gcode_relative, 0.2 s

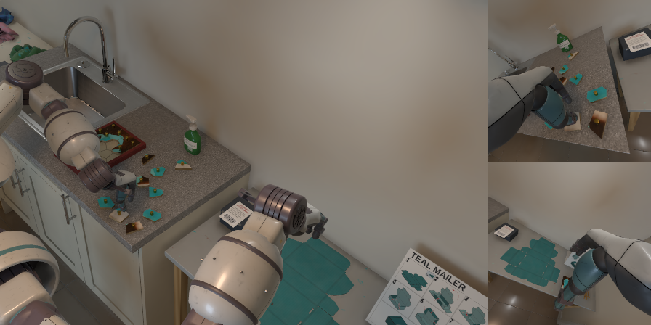R 606 -571 1356, 0 0 -100, 100 0 0, 119, tips 21 -14 152, 30 130 154, 6 130 155. L 560 89 991, 1 -2 -100, -87 -49 0, 14, tips 21 -34 154, 23 -82 155, 8 -54 93. Base. Camera -73 -968 2286, 57 49 -66, 71 -70 10

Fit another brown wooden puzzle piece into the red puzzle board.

T2 G91 G1 X-9.4 Y-31.9 Z-8.5 A-0.3 B0.1 C10.6 S13.9
